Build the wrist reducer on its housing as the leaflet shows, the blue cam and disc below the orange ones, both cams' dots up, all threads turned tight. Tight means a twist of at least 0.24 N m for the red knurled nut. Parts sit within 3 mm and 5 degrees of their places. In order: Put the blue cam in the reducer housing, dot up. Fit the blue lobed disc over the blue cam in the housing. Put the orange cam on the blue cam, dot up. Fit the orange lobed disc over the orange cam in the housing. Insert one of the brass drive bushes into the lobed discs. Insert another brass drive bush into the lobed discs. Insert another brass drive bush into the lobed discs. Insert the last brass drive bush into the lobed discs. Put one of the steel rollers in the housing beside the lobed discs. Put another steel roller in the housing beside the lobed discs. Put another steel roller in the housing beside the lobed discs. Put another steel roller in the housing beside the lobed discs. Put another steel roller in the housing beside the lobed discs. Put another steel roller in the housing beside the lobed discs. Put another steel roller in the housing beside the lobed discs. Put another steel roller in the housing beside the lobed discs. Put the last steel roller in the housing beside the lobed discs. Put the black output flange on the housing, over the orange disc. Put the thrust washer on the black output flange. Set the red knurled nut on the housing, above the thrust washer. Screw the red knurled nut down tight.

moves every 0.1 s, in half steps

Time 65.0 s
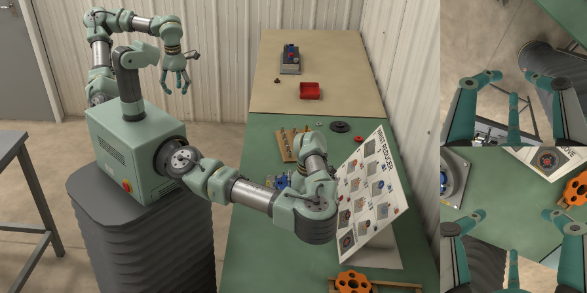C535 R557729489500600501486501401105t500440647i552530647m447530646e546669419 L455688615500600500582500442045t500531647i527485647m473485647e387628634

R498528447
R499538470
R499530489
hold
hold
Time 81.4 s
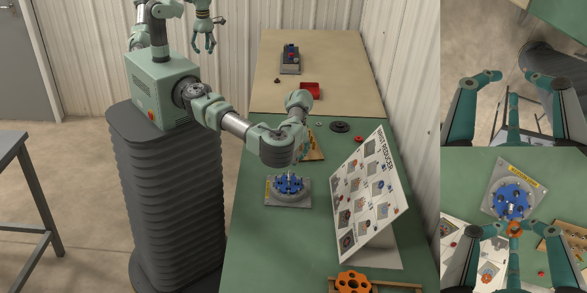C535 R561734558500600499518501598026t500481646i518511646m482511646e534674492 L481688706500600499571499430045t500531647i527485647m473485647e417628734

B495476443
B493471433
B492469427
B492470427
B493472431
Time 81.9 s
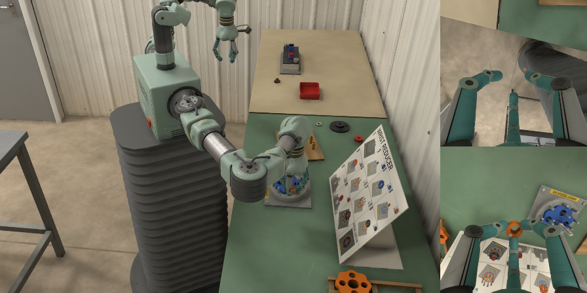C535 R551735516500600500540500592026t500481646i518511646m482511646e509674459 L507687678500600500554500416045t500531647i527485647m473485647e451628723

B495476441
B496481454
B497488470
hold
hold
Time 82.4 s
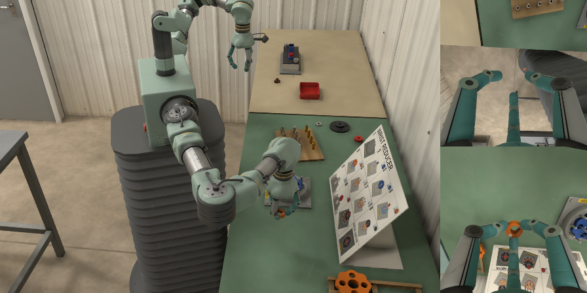C535 R540735493500600500552500585026t500481646i518511646m482511646e491674443 L520688660500600500541500409045t500531647i527485647m473485647e470629712

hold
hold
hold
hold
hold
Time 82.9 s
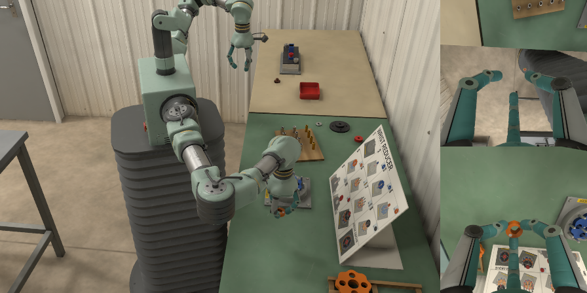C535 R540734494500600500552500585026t500481646i518511646m482511646e491674443 L520688661500600500541500409045t500531647i527485647m473485647e470628712

hold
hold
hold
R502496521500482500500
R507494538500462500500
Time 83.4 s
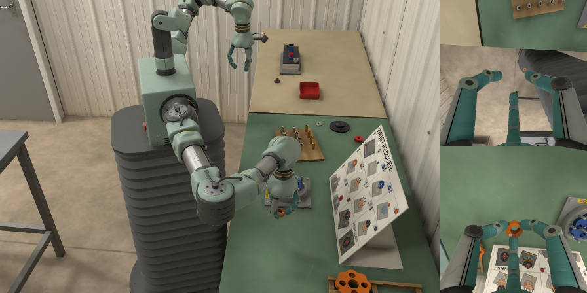C535 R540734494500600500551500586026t500481646i518511646m482511646e492674444 L519688661500600500541500409045t500531647i527485647m473485647e470628712

R513494557500444500500
R515492564500436500500
R515492570500434500500t500510496i486492493m513491494
R513492569500432500500
R513492569500432500500
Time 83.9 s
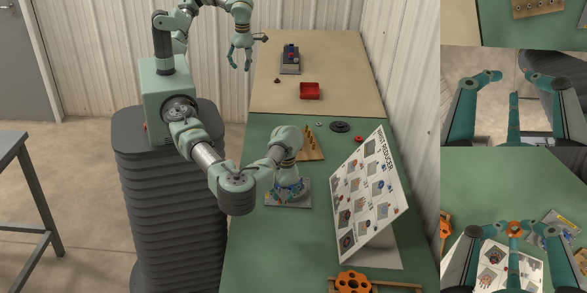C535 R544734508500600499507501600026t500480646i518511646m481510646e506672449 L520688661500600500541500409045t500531647i527485647m473485647e470628712

R514494568500432500500
R514494568501434498500e566480542
R514494568503434499500
R514492568502434501500
R514492568500434500500
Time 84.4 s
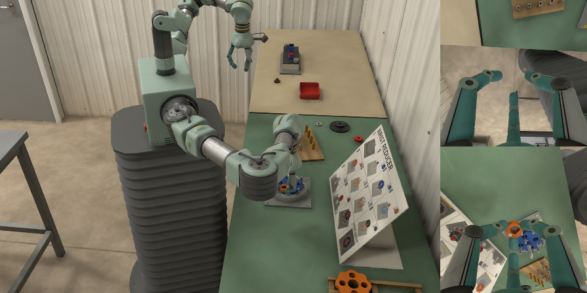C535 R547733521500600500463500593026t500480647i518511646m481510646e520668458 L519688661500600500541500409045t500531647i527485647m473485647e470628712

R514492568500432500500
R515492566500432500500
R515492566500432500500
R515492566501434498500
R514494568501434498500
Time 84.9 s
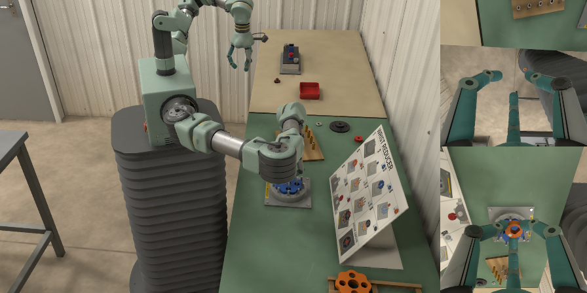C535 R552732537500600499419500559026t500480647i518511646m481510646e532665470 L519688661500600500541500409045t500531647i527485647m473485647e470628712

R514494568502434501500
R515494566500434500500i487492493m514493493
R513494563500434500500
R511494552501434498500
R508500540500436500500e525484541
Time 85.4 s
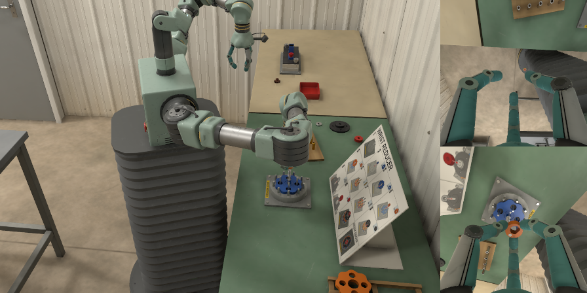C535 R555731551500600500401500513026t500480647i518510646m482511646e542662482 L519688661500600500541500409045t500531647i527485647m473485647e470628712

R506512533502454501500
R506524533502474501500
R504538527
R503542516
R500530506
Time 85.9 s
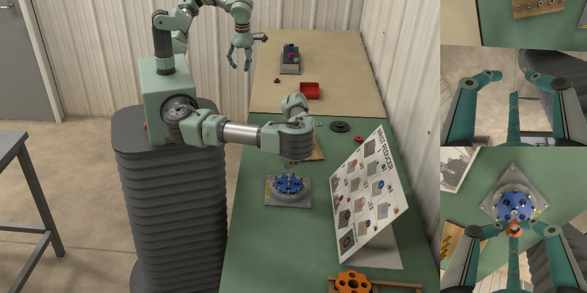C535 R557736557500600500400500492026t500480647i518510646m482511646e546664489 L519688661500600500541500409045t500531647i527485647m473485647e470628712

R497514501
hold
hold
hold
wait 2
R499498497
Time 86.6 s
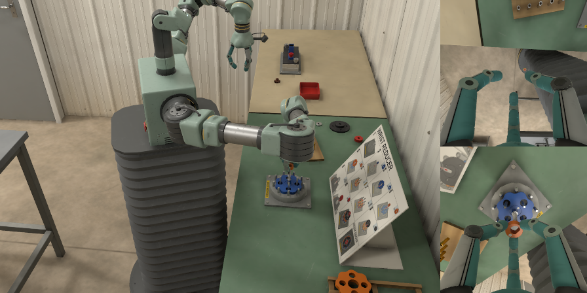C535 R557739557500600500400500492026t500480647i518510646m482511646e546665489 L519688661500600500541499409045t500531647i527485647m473485647e470628712

R497496495
hold
Rm513492493
R498498499498500499500
R498498499
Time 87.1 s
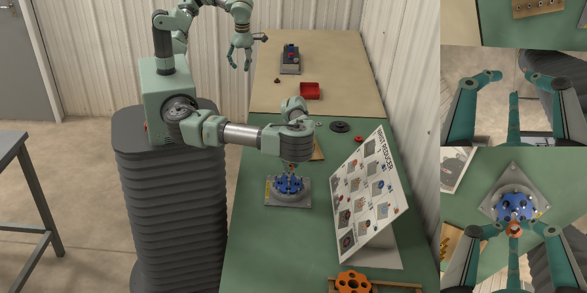C535 R557739557500600500400500492026t500480647i518510646m482510646e546665489 L519688661500600500541500409045t500531647i527485647m473485647e470628712

hold
R499498497
R501500498500502500500
R501510498
R501524498
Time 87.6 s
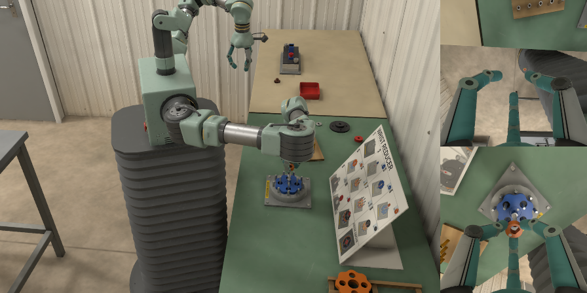C535 R557739557500600500400500493026t500480647i518510646m482510646e546665489 L519688661500600500541500409045t500531647i527485647m473485647e470628712

R498536499
R498542499
R498544499
R498542499
R496536499503502499500
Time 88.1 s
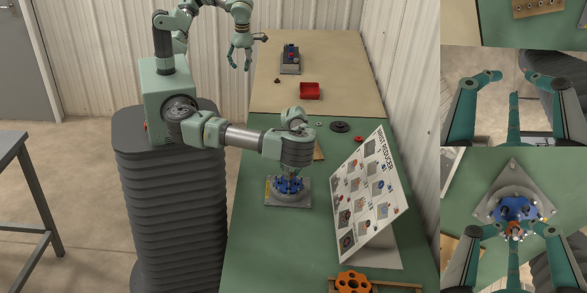C535 R557749557500600499400500493026t500480647i518510646m482510646e547671490 L519688661500600500541500409045t500531647i527485647m473485647e470628712

R498526499
R499518497
R499510497
R498506499
hold
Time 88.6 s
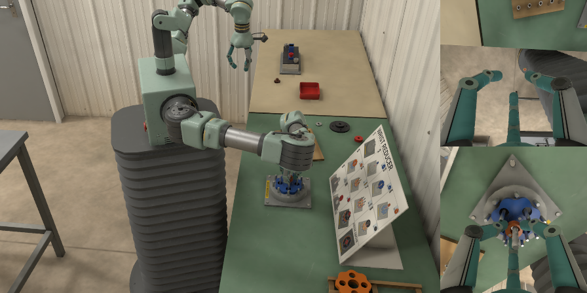C535 R557753557500600500400500493026t500480647i518510646m481510646e547674490 L519688661500600500541499409045t500531647i527485647m473485647e470628712

hold
Rt500507497i492495496m509494496
Rt500508497i490494496m510493495
Rt500510496i489493495m512493494
R499504497t500511496i487492494m513492493
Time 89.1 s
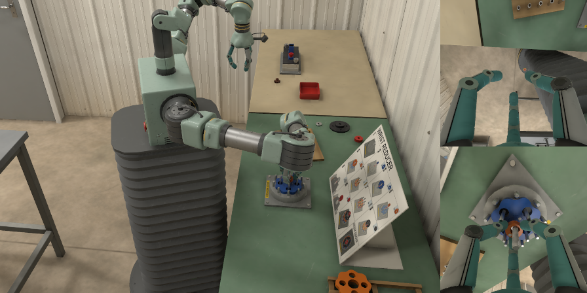C535 R557753557500600500400500493026t500480647i518511646m481510646e547674490 L519688661500600500541499409045t500531647i527485647m473485647e470628712

R499512497
R499518497i488491494
R499516497
R499510497t500505498i493495497m507496497
R499504497t500501500i499500500m500500501
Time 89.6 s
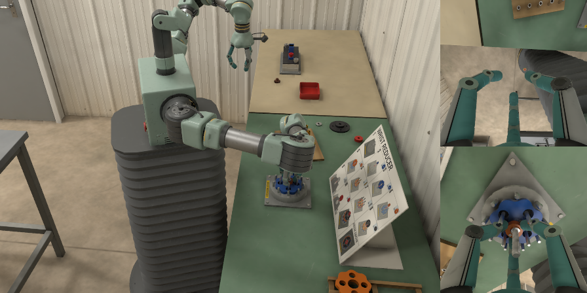C535 R557756557500600500400500493027t500480647i518511646m481511646e547676490 L519688661500600500541499409045t500531647i527485647m473485647e470628712

Rt500499500i501501500m499501500
Rt500497500i502501500m498501500
Rt500496499i503501499m497501499
Rt500497500
Rt500497500m499500500
R499498497500500500500i502500500m501499500
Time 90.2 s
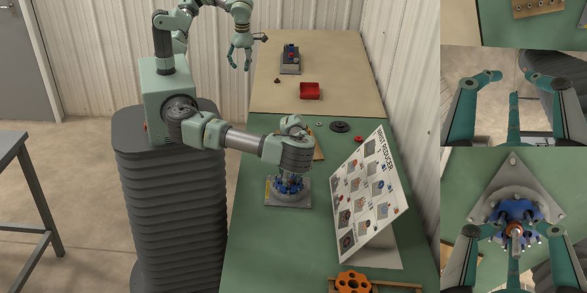C535 R557756557500600500400500493034t500477646i521514646m478512646e547676490 L519688661500600500541499409045t500531647i527485647m473485647e470628712

R499486497
R499466497i502500501
R499442497
R499426497
R499418497
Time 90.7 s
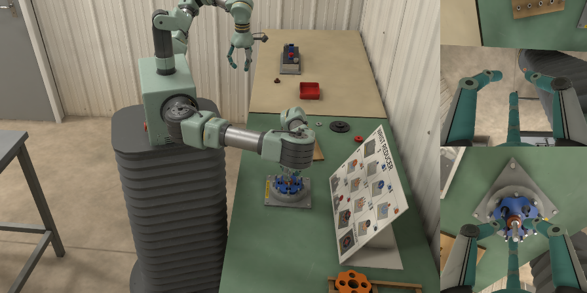C535 R557749557500600500400500493035t500475647i523514647m479511646e547672489 L519688661500600500541499409045t500531647i527485647m473485647e470628712

R497416497t500499500i499499500m500501500e494444498
R497424482t500491500i506503500m492505501
R500438462t500483500i513508500m485510501
R502460429t500477500i520511500m479513500
R505486399499502502500t500475500i523513500m476514500
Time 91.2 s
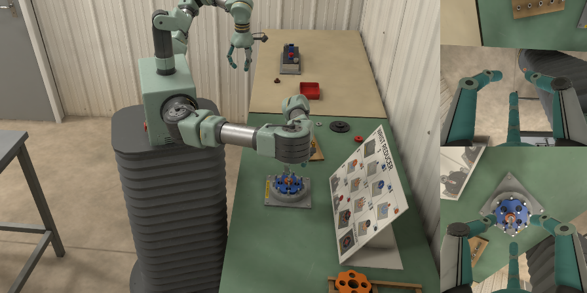C535 R558734549500600500400501493073t500454647i538522647m462522647e542662483 L519688662500600499541499409045t500531647i527485647m473485647e470628712

R507504374t500479500i520511500m480511500
R507514361
R505516359498502499500
R507516359498504499500
R507516361t500499500
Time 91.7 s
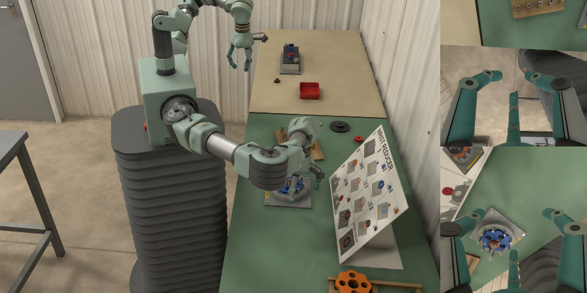C535 R559737520500600500400500495109t500438647i554531647m446531647e525665462 L519688661500600500541500409045t500531647i527485647m473485647e470628712

R507514361
R507514361498502499500m499501500
R507514361
R512516363498504499500
R520516364
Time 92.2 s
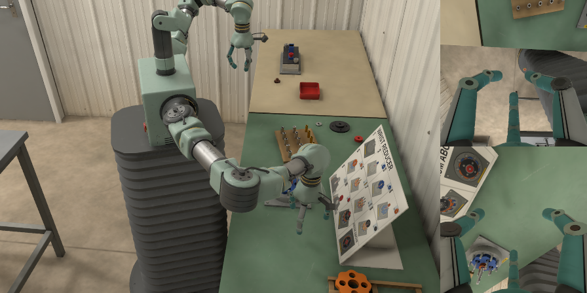C535 R561741490500600500400500497110t500437647i554531647m445532647e506671449 L519688661500600500541500409045t500531647i527485647m473485647e470628712

R534516368500504500500
R549514373e492502498
R563514382e520494511
R578514388499502497500e545488523
R585514397
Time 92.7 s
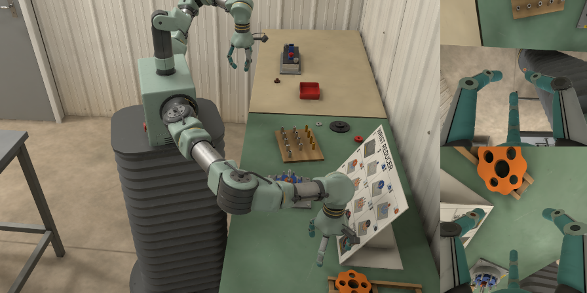C535 R574745463499600501400499499110t500437647i554531647m445532647e505671449 L519688661500600500541500409045t500531647i527485647m473485647e470628712

R590512403499504497500
R581516417
R567524435
R543534459
R524544478
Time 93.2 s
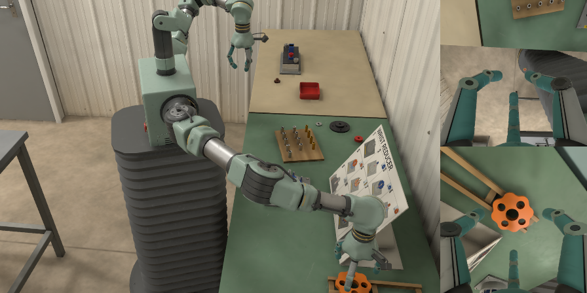C535 R589751447500600501400500501110t500437647i554531647m445532647e520673458 L520688661500600500541500409045t500531647i527485647m473485647e470628712

R509538490
hold
R497506501498500499500
hold
hold
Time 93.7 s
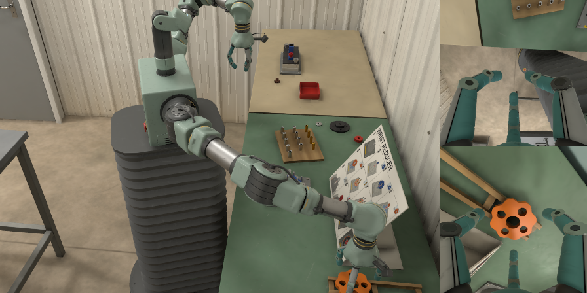C535 R590756446500600500400500501110t500437647i554531647m445532647e523676460 L519688661500600500541500409045t500531647i527485647m473485647e470628712

R497496501
hold
hold
R497510503
R497524503
R497534503500502500500
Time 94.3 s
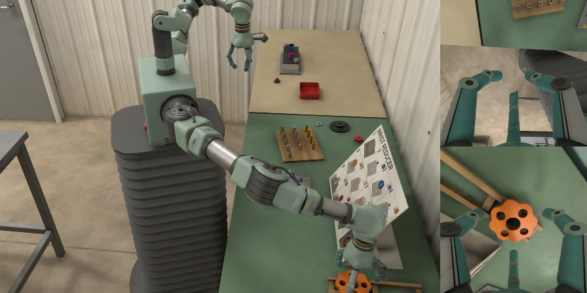C535 R590758446500600500400500501110t500437647i554531647m445532647e524677461 L519688661500600500541500409045t500531647i527485647m473485647e470628712

R497534501
R497528501
R497522501
hold
hold
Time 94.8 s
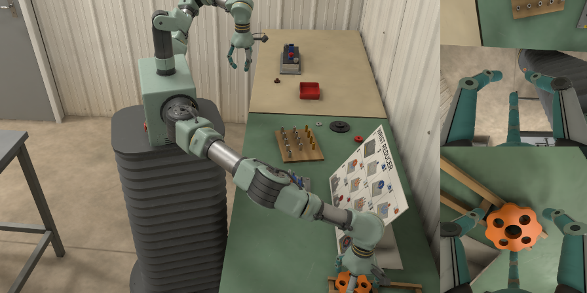C535 R590764446500600500400500501110t500437647i554531647m445532647e525680462 L519688661500600500541500409045t500531647i527485647m473485647e470628712

hold
Rt500504500i497499500m503499500
Rt500505500i496498500m503498500
Rm503498500
Ri496498500m503498500
Rt500501500i496498500m499500500
Rt500502500i496498500
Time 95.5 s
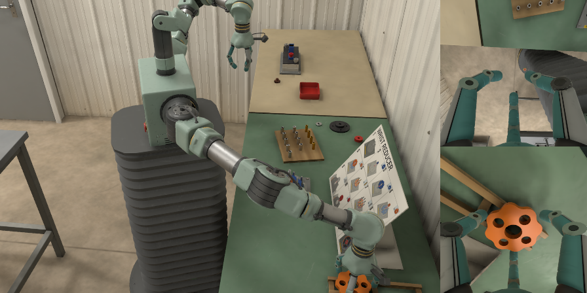C535 R590764446500600500400500501101t500442647i549528647m448530647e525680462 L519688661500600500541500409045t500531647i527485647m473485647e470628712

Rt500503500i496498500
Rt500503500i496498500
Rt500498500i496497500
Ri496497500
Ri496497500
Rt500505500i494496499m506497500
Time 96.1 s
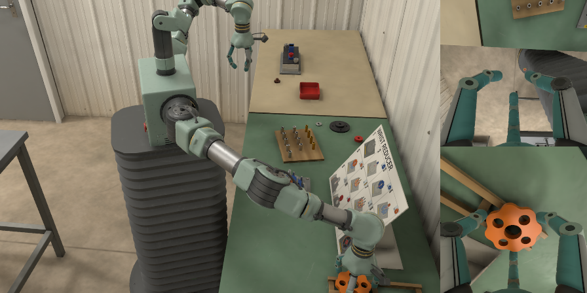C535 R590764446500600500400500501097t500442647i543525647m447530647e525680462 L519688661500600500541500409045t500531647i527485647m473485647e470628712

Rt500517499i481489496m521488499
Rt500527496i469482491m534481495
R497494503t500529495i466480488m536479493
R497476503
R492454506m535480493
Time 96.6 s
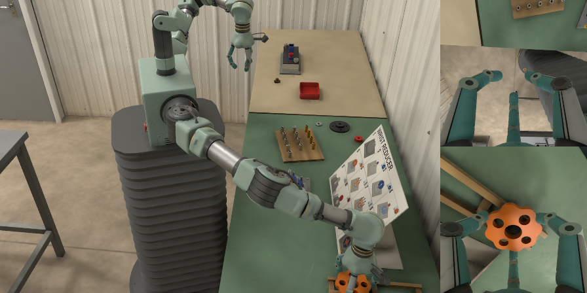C535 R590763446500600500400500501091t500445646i541524646m450529647e525680462 L520688661500600500541500409045t500531647i527485647m473485647e470628712

R482436517
R467430531
R442440555
R424452574
R410462591
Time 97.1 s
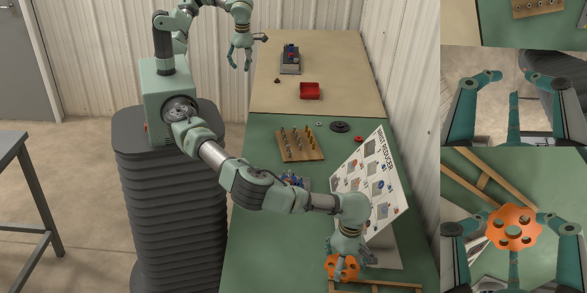C535 R580752456500600500400500501091t500445646i541524646m450529647e514673453 L519688661500600500541500409045t500531647i527485647m473485647e470628712

R408466599
R413466607
R422466614
R436466620
R449466626
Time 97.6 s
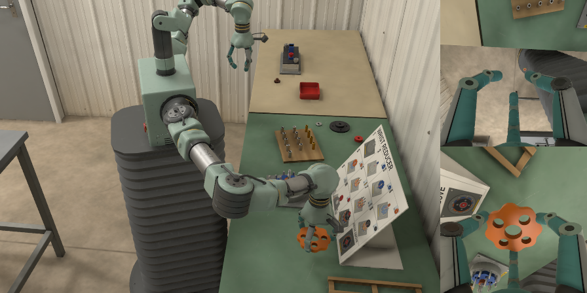C535 R564746479500600500400501502091t500445646i541524646m450529647e502673447 L519688661500600500541500409045t500531647i527485647m473485647e470628712

R464466631e541480522
R474466634e559474532
R482466635e575472543
R486468636e582474552
R488468637m536481493e587472562
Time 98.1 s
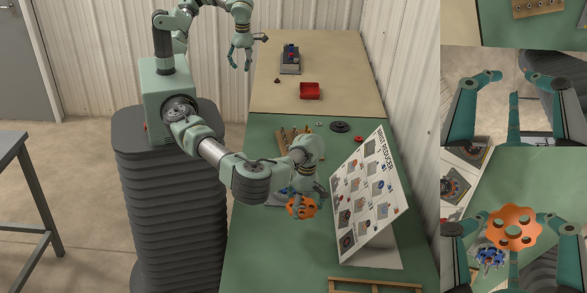C535 R560741505500600499400500502091t500445646i541524646m450529647e513668453 L520688661500600500541500409045t500531647i527485647m473485647e470628712

R488468637
R488466637
R486466636
R488466635
R487468632
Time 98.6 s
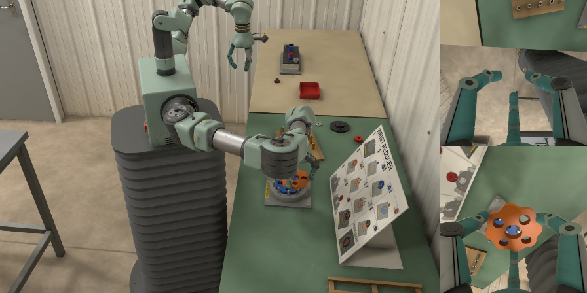C535 R558735534500600499400500501091t500446646i542524646m450530647e533663470 L520688661500600500541500409045t500531647i527485647m473485647e470628712

R489476620
R490486604
R493508575
R495530549
R496550524e520530529
